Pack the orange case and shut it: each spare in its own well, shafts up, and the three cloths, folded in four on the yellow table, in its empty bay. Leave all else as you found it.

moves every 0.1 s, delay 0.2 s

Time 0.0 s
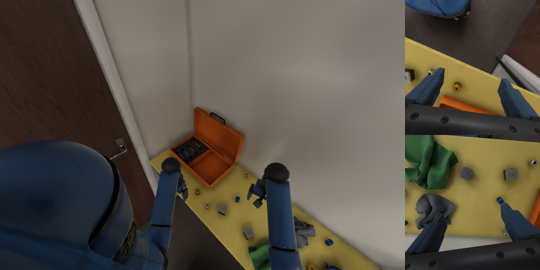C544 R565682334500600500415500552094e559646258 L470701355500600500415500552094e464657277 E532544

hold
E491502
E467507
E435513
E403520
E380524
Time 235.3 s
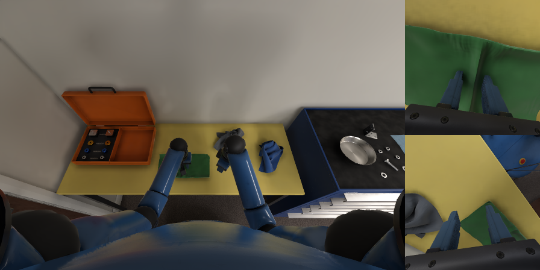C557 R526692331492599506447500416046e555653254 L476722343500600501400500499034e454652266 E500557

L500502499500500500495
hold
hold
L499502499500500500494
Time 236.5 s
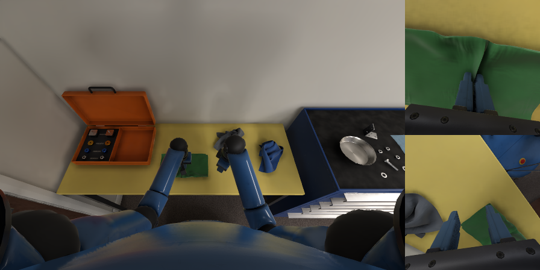C557 R526692331492599506447500416046e555653254 L476722343500600500400500499006e454652267 E500557

L500502499500500500500
hold
hold
hold
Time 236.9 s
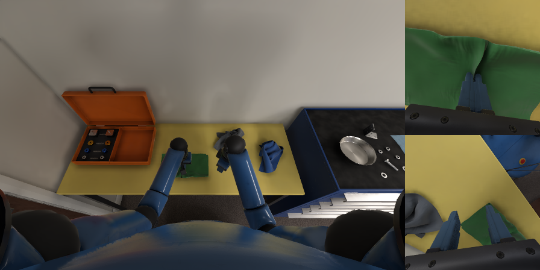C557 R526692331492599506446500416046e555653254 L476722343500600500400500499002e454652267 E500557

L500495500
L500488500
L500483500
L501481499
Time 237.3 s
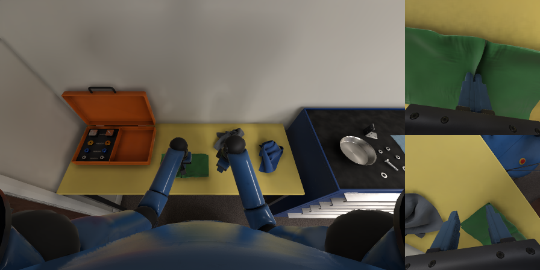C557 R526692331492599506446500416046e555653254 L476721343500600500400500499002e454652266 E500557

L501480499
L501480499
L501483500
L500488500
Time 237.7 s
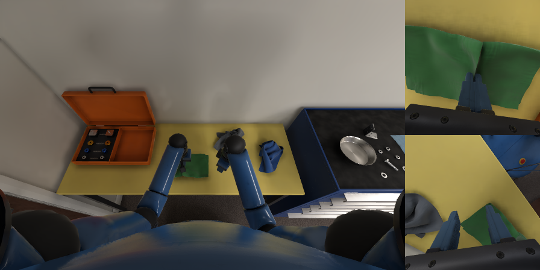C557 R526692331492599506446500416046e555653254 L476712342500600500400500499002e454652266 E500557

L500493500
hold
hold
hold
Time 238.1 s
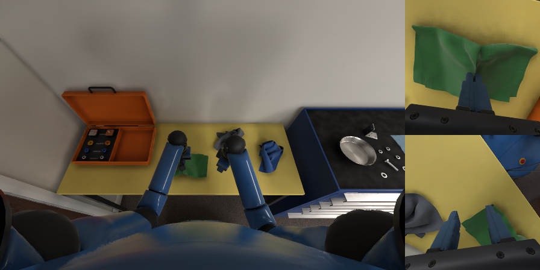C557 R526692331492599506446500416046e555653254 L476707342500600500400500499002e454652266 E500557

L500506500
L500511500
L500513500
L500514500
L500514500
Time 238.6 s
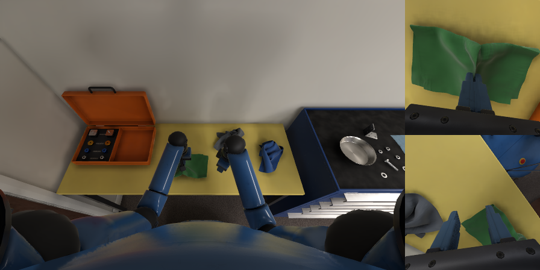C557 R526692331492599506446500416046e555653254 L477710342500600500400500499002e454652266 E500557

L500514500
L500513500
L500511500
L500506500
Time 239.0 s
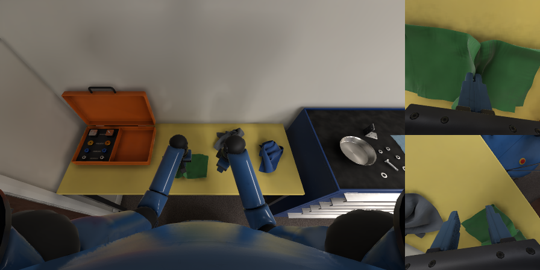C557 R526692331492599506446500416046e555653254 L477716342500600500400500499002e454652266 E500557

hold
hold
L500503500
L500506500
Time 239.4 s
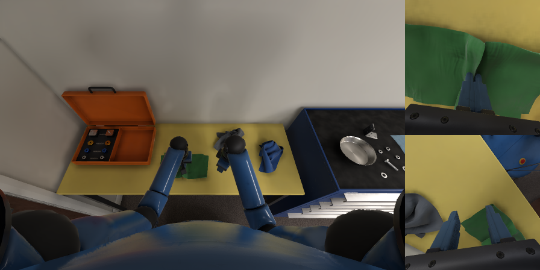C557 R526692331492599506446500416046e555653254 L477719342500600500400500499002e454652266 E500557

L500508500
L499508499
L500503500
hold
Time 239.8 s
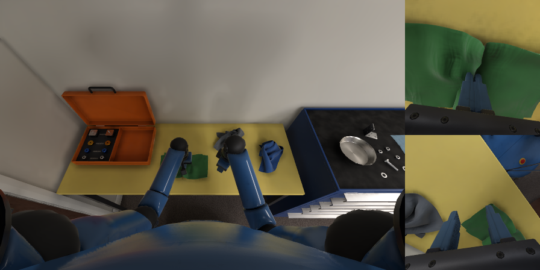C557 R526692331492599506446500416046e555653254 L477721342500600500400500499002e454652267 E500557

hold
hold
L500502500500500500510
hold
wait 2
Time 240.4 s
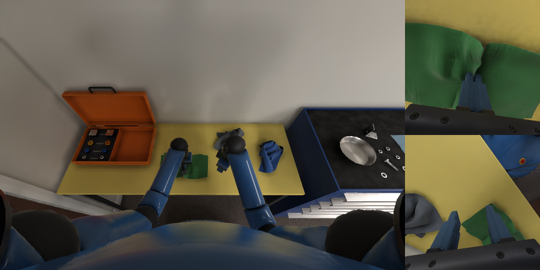C557 R526692331492599506446500416046e555653254 L477722343500600500400500499002e454652267 E500557

hold
hold
L500502500500500500508
hold
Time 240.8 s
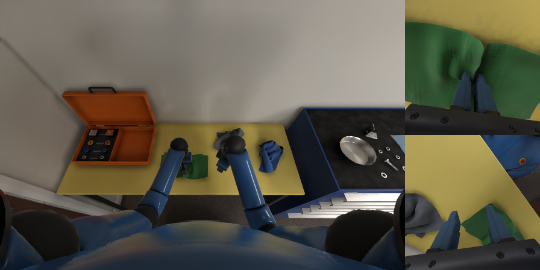C557 R526692331492599506446500416046e555653254 L477722343500600500400500499012e454652267 E500557

hold
hold
L500502500500500500508
hold
hold
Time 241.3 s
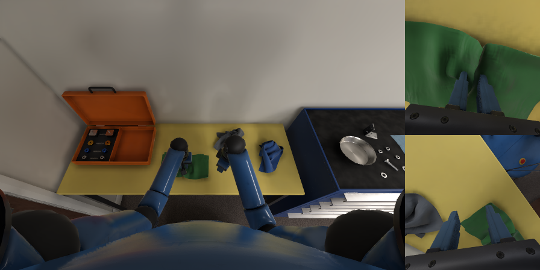C557 R526692331492599506447500416046e555653254 L477722343500600500400500499026e454652267 E500557

hold
L500502500500500500509
hold
hold
hold
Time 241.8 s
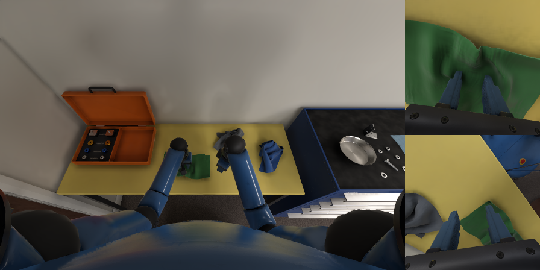C557 R526692331492599506447500416046e555653254 L476722343500600500400500499036e454652267 E500557

L500501499499500501508
hold
L500502500500500500500
hold
L500502500500500500508
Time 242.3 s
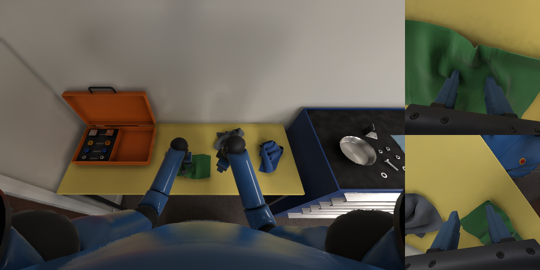C557 R526692331492599506447500416046e555653254 L476722343500600500400500499044e454651267 E500557

hold
hold
hold
L500501499500500500508
hold
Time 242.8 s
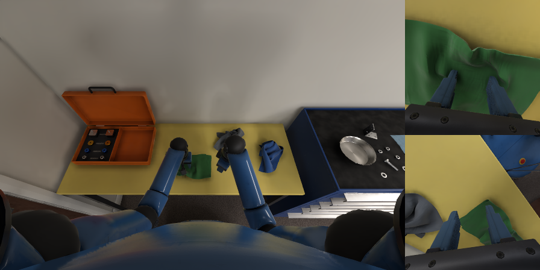C557 R526692331492599506447500416046e555653254 L476722343500600500400500499052e454652267 E500557

L500502500
hold
hold
hold
hold
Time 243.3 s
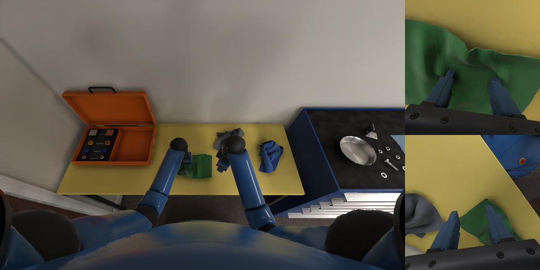C557 R526692331492599506446500416046e555653254 L476722343501600500400501499060e454652267 E500557

hold
R500500501499503500496 L500496500
R500500502499505499490 L500490499
R499500503499507498500 L500483500
R498500503498509498483 L499478500500500501497
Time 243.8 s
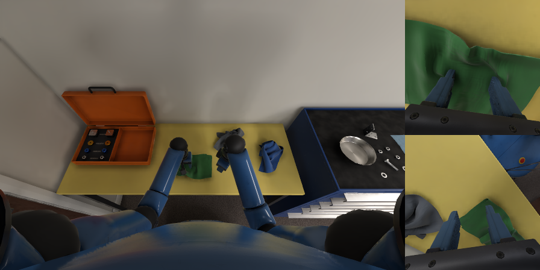C557 R526692331492600505444500417046e555653254 L476720343500600500400500499060e454652267 E500557

R498500504498511498500 L494476499500501501500
R499500505498512498494 L488476499500503500486
R499501505499510499500 L480479499500507500500
R499501505499508499494 L472484498500511500478
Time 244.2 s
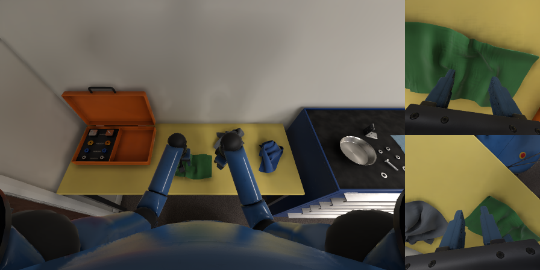C557 R526692333496600504432500426023e553653257 L474711342500600500400500501060e454652265 E500557

R499502504499508499500 L467487498500513500500
R499502504499508499494 L465488498499513500489
R499502504499507499500 L464488498499513500500
R499502504499507499497 L465488498500512501489
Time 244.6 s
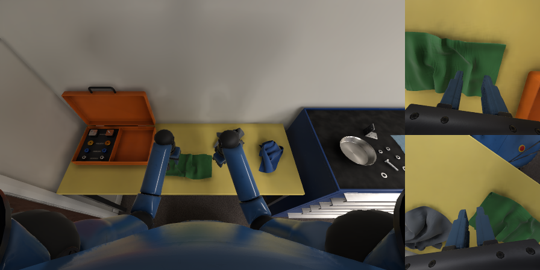C557 R525693335498600502423500436011e552653260 L462703342500600500402500518027e451652263 E500557

R499502504499507500500 L466488498500512501500
R499501503499507500500 L467489499500512500495
R500501503499506499500 L471490499500510500500
R500501503500505499494 L477492499500508501495
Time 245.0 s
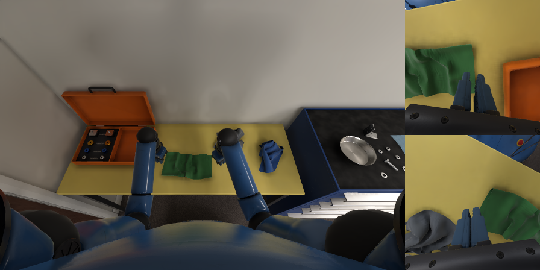C557 R525694337499600501417499444005e552652262 L448699341500600500406500534011e449653262 E500557

R499501502500504500500 L483494499500506501500
R499501501500503500500 L488496499500504501500
L494498499
L498499500500501500500
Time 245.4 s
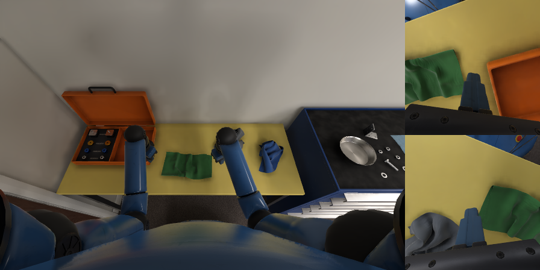C557 R525695338500600500413500451000e551652264 L437695340500600500411500547000e447652262 E500557

hold
hold
R497502501500502500500 L503503501500498500500
R494505502500505500500 L507505502500495500500
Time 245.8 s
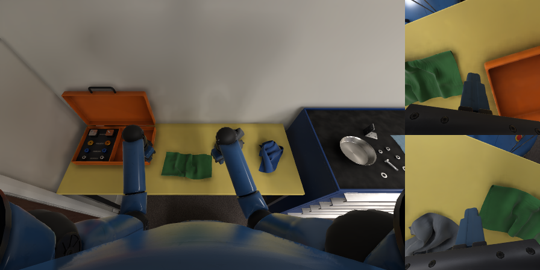C557 R525695338500600500412500452000e551652264 L436695340500600500412500548000e447652263 E500557

R490508504500507500500 L509508503500493500500
R487510505500509500500 L511510504500492500500
R484513506500511500500 L514513505500490500500
R482515507500513500500 L516515507500488500500
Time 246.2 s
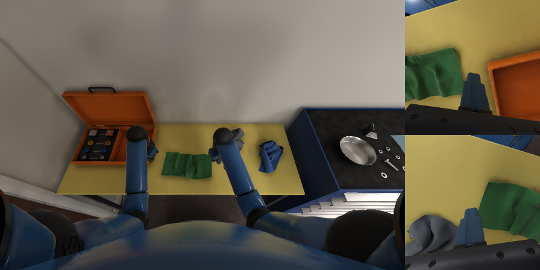C557 R521698339500600500409500459000e550652265 L439698341500600500409500541000e447652263 E500557

R481515508500514500500 L517515507500487500500
R480515508500514501500 L517515507500487500500
R480515508500514501500 L517515507501487500500
R481515507500514500500 L516515506501488500500
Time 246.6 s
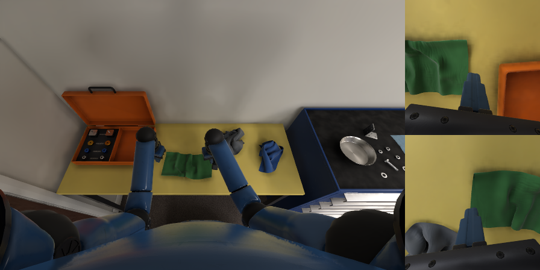C557 R514703342501600500403500476000e547651270 L445703344500600499403500525000e448652265 E500557

R486515505500511500500 L513515504500490499500
R490514504501508500500 L509515503500493499500
R494516502 L505516502
R497517501500501501500 L502516501500499500500
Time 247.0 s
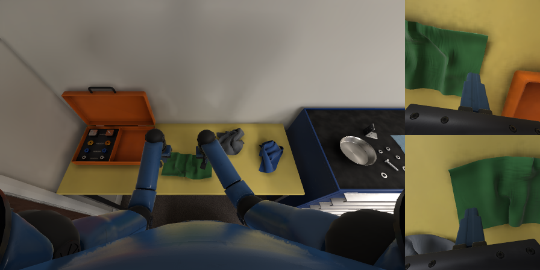C557 R506711345500600499400500497000e543649274 L452711347500600500400500506000e449652267 E500557

R499514500 L501514500
R500510500 L500511500
R501506500 L500506500
hold
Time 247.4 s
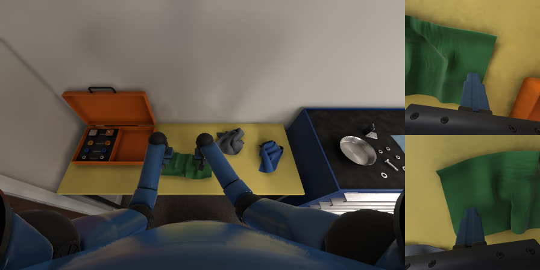C557 R505718346500600499400500500000e542648276 L453718347500600499400500504000e450651268 E500557

hold
hold
R500503499 L500503499
R500506500 L500506500
R500507500 L500506500
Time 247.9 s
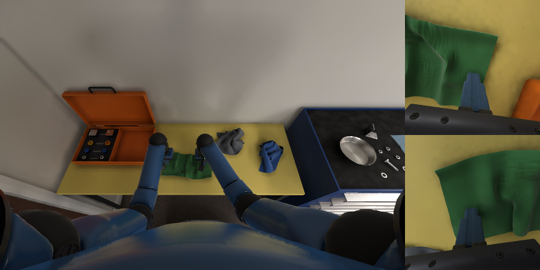C557 R505719346500600500400500500000e542648276 L453719347500600500400500504000e450651268 E500557

R500506500 L500506500
hold
hold
hold
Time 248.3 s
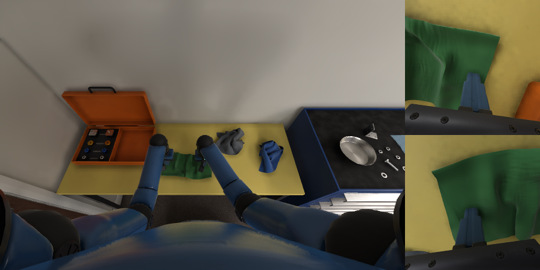C557 R505722346500600500400500500000e542648277 L453721347500600500400500504000e450651268 E500557

hold
R502502500 L497502499
R504502500 L494502498
R505502499 L492502497
R505502499 L491502498
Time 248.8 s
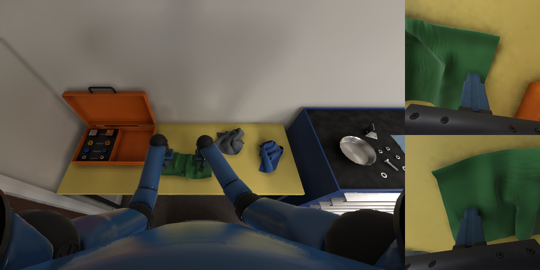C557 R505722346500600500400500500000e542648277 L453722347500600500400500504000e449651268 E500557

R505502499 L491502498
R505502499 L492502498
R506502500 L492502497
R506502500 L491502497
